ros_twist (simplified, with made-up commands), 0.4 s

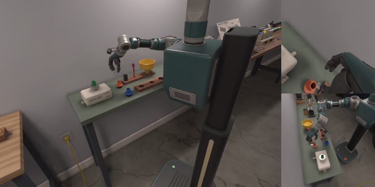R 604 -105 957, 0 0 -100, 99 -12 0, 40, tips 16 22 123, 23 76 125, 6 78 125, -10 40 65, -21 39 59. Base. Camera -144 574 1389, 53 -66 -54, -80 -59 -6

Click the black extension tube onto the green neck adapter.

twist: {linear: {x: -0.012, y: -0.174, z: -0.064}, angular: {x: 0.00, y: -0.02, z: -0.21}}
gripper: {position: 0.046}
thumb: {thumb_x: -0.002, thumb_y: -0.015, thumb_z: 0.003}
index: {index_x: 0.000, index_y: 0.006, index_z: 0.003}
middle: {middle_x: 0.000, middle_y: 0.002, middle_z: 0.002}
ring: {ring_x: 0.000, ring_y: 0.000, ring_z: 0.000}
little: {little_x: 0.000, little_y: 0.000, little_z: 0.002}
cmd_vel: {linear: {x: 0.000, y: 0.000}, angular: {z: 0.000}}
